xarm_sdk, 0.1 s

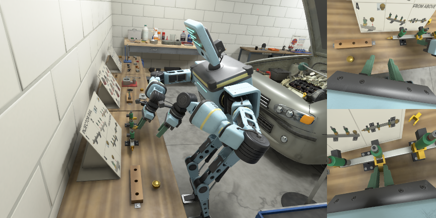R 532 60 83, 45 -1 -89, -1 -100 1, 13. L 456 297 196, 48 -16 -86, -31 -95 0, 39. Base. Camera 631 1082 729, -20 -87 -45, -98 18 8
right.set_servo_cartesian([531.8, 59.8, 83.2, 179.5, -27.0, -0.2])
right.set_gripper_position(99)
left.set_servo_cartesian([456.5, 296.9, 196.4, -179.9, -30.3, -18.1])
left.set_gripper_position(298)
base.move(0.0, 0.0, 0.0)

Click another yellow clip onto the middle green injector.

right.set_servo_cartesian([536.2, 59.2, 83.2, 179.5, -27.1, -0.2])
right.set_gripper_position(0)
left.set_servo_cartesian([456.6, 296.8, 196.3, -179.9, -30.3, -18.1])
base.move(-0.1, 0.0, 0.0)
